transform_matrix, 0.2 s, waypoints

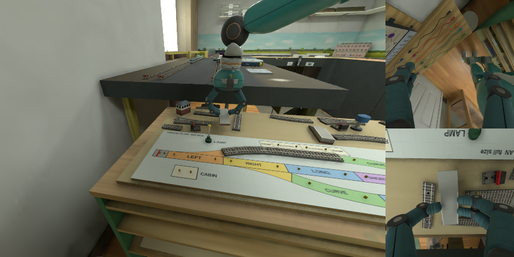R 426 -443 56, 2 1 -100, 76 65 2, 26, tips 0 -23 129, 12 20 130, -12 20 131. L 273 377 342, 0 0 -100, -9 -100 0, 126, tips 0 75 145, 12 -74 147, -12 -74 147. Base. Head -43 30. Camera 174 -62 252, 64 -59 -49, -68 -73 0
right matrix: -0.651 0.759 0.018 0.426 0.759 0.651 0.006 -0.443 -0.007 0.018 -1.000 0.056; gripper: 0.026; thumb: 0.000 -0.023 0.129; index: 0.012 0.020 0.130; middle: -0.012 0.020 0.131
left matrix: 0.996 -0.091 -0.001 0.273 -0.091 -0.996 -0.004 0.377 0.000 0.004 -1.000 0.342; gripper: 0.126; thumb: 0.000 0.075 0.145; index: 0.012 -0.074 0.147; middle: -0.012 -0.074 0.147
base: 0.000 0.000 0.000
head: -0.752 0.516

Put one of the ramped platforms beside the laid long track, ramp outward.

right matrix: -0.498 0.867 0.018 0.402 0.867 0.498 0.002 -0.452 -0.007 0.017 -1.000 0.064; gripper: 0.010; thumb: 0.000 -0.015 0.126; index: 0.012 0.014 0.128; middle: -0.012 0.012 0.128
left matrix: 0.996 -0.091 -0.001 0.272 -0.091 -0.996 -0.004 0.377 0.000 0.004 -1.000 0.342
head: -0.749 0.515
